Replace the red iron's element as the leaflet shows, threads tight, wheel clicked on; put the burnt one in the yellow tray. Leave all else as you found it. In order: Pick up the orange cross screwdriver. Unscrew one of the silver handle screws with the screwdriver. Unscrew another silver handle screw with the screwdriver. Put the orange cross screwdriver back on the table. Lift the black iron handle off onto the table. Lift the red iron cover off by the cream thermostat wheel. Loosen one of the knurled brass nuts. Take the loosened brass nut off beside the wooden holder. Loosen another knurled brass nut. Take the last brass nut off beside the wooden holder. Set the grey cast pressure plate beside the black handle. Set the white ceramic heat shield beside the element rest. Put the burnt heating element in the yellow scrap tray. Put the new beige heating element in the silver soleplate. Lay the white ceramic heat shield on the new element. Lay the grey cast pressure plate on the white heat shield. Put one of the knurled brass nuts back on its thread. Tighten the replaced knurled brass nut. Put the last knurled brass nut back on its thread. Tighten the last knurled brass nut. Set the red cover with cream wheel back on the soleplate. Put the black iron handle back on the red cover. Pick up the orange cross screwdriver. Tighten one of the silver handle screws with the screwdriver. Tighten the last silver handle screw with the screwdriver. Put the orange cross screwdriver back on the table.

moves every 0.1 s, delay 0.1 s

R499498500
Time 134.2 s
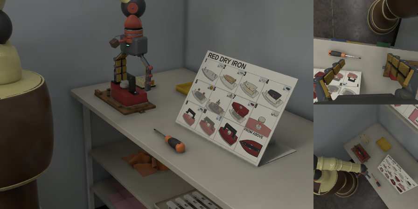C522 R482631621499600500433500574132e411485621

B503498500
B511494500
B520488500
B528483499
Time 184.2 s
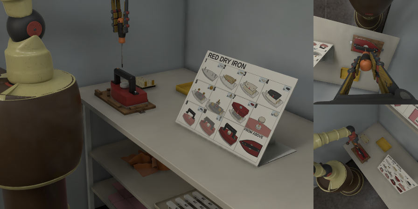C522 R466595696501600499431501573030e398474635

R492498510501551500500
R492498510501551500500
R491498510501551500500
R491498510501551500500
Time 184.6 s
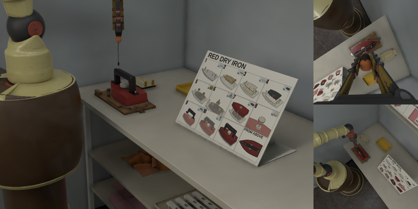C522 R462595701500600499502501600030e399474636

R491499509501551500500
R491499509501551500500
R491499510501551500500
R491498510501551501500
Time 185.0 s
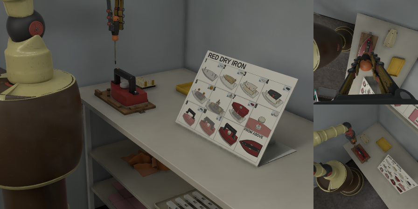C522 R459595706501600499571500570030e398474637

R491498509501551501500
R492499509501550500500
R492506509501546500500
R494514507501538500500
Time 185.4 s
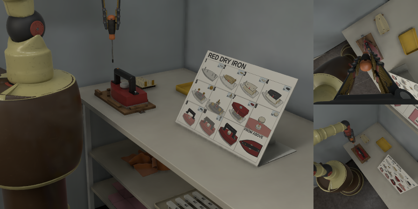C522 R455595711500600500600500501031e399474638

R496525504501525500500
R498531501500512500500
R499527499500504501500
R500517498501501500500
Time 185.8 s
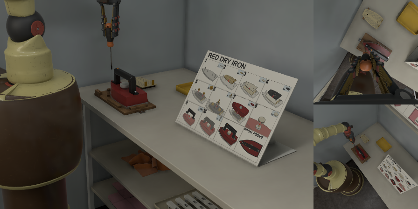C522 R453606713500600499593500462030e402476644

R500507497
hold
R499498498
hold
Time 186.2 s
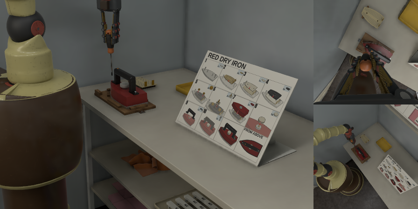C522 R453611713500600500592500461030e404477646

R501499499
R504502500
R506505501500501500500
R506508501
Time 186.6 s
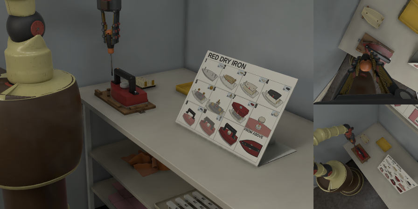C522 R454612713500600500592500461030e404477646

R505509501500500500500
R503508500
R501506499
R500504498
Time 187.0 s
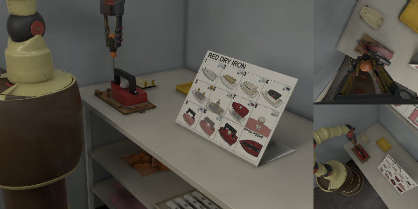C522 R456616714500600500592500461030e407479650

R500503498
hold
hold
R500502499500477500500
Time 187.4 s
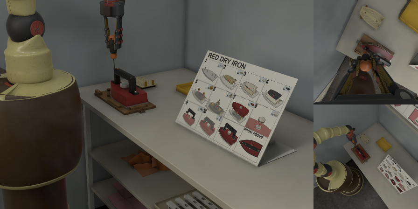C522 R456617714500600500592500461031e408479651

R501502499500454500500
R502502498500446500500
R502502498500445500500
R501502499500445500500
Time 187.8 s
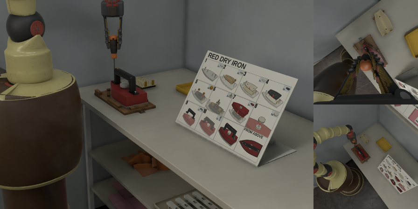C522 R456617715500600500599500514031e408479651

R501502499500445499500
R501501499500445499500
R501501500500446499500
R501501500500446499500
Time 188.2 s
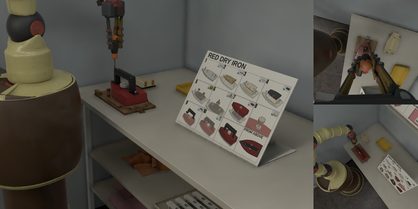C522 R457617715500600500556500583031e409480651

R501501500500445499500
R500501500500445499500
R500501501500445499500
R499501500500445499500
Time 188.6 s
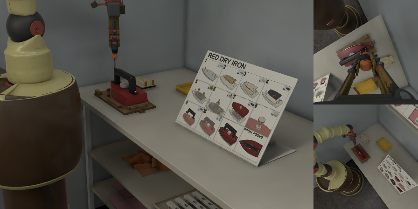C522 R457617716500600500478500597031e409480652

R499501500500446500500
R498501499500446500500
R498501499500445500500
R498501499500445500500
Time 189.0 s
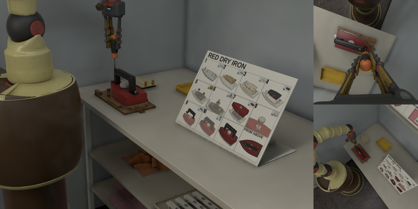C522 R457617716500600499409500541031e409480652

R498501498500445500500
R498501498500445500500
R499501497500445500500
R499501497500446500500
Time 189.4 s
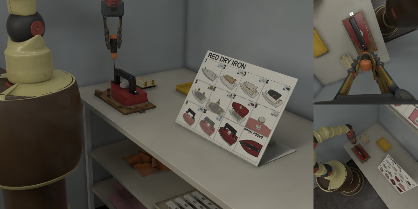C522 R456617716500600499405500469031e409480652

R499501497500446500500
R499501497500445499500
R500501497500445499500
R500501497501445500500
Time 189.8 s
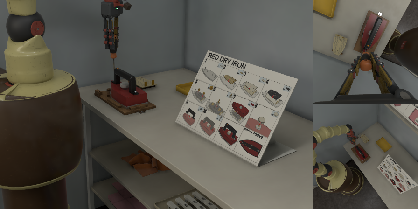C522 R455617716500600499458499409030e408479652

R501501497500445500500
R501501498500446499500
R501501498500449499500
R500501498501468499500
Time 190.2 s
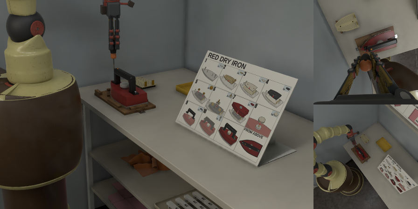C522 R456617715500600499538499408031e408479651

R500501498501489500500
hold
R500501499
hold
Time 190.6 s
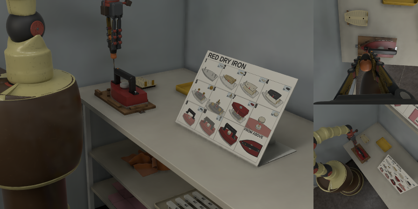C522 R456617715500600500563500422031e408479651

R500497499
R499494499500504500500
R499493499501524500500
R499495499501546500500
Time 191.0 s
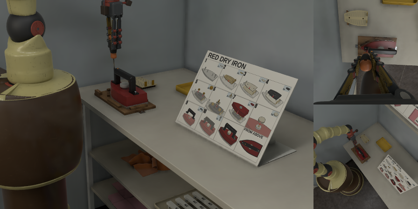C522 R456617715500600499561499421030e408479651

R499497499500557500500
R500498501500558500500
R501498501500558500500
R501498500500558500500
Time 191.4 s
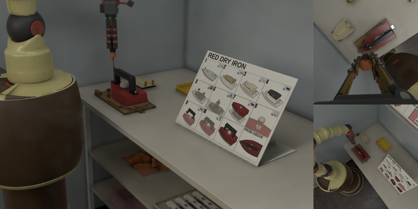C522 R455616716500600500477500403030e408479651

R501498500500558500500
R501498500501558500500
R501498499501558500500
R501499499500558500500
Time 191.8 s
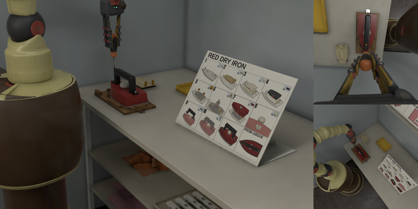C522 R456616716500600500416500446030e408479651

R501499499500558500500
R502498499500558500500
R502498498501558500500
R502498497501558500500
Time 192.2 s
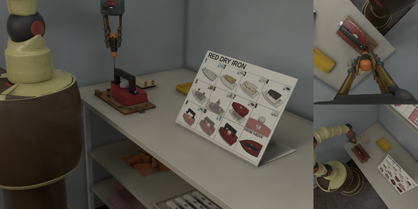C522 R456616716500600499405500531030e408479651

R501498496500558500500
R500498497500558501500
R500499497501558500500
R500499497500558500500
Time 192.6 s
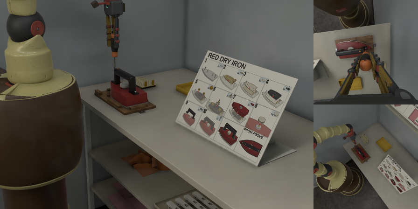C522 R457616716500600500463500593030e408479651

R500498497500559500500
R500498497501559500500
R499499497501558500500
R498500497500554500500
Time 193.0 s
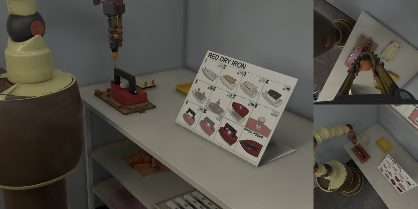C522 R457616715500600500558500582030e408479651

R499502498500534500500
R500504498
hold
R500501499
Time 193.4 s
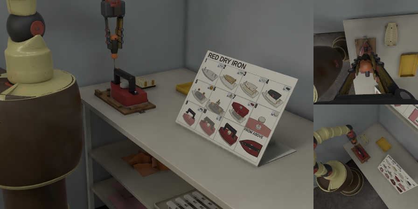C522 R457617715500600500586500552031e408479651

hold
hold
R500501498
R500501498500489500500
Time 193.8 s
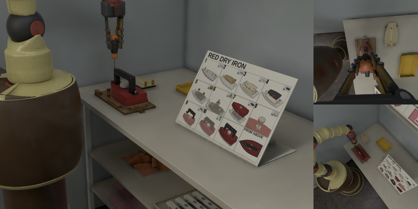C522 R457617715500600499585501552031e409480651

R500501499500466500500
R500501499500449499500
R500501499500443500500
R500501500500441500500
